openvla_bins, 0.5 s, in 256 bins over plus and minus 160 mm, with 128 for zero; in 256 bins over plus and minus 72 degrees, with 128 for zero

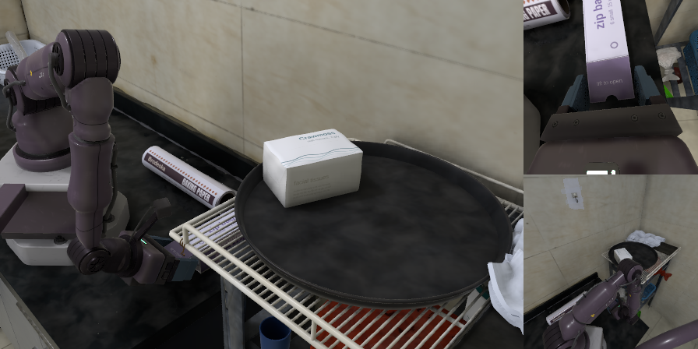R -157 152 915, 59 17 79, 70 38 -61, 69. Camera 1447, 0 -85 -52

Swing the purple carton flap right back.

128 128 128 128 128 128 181
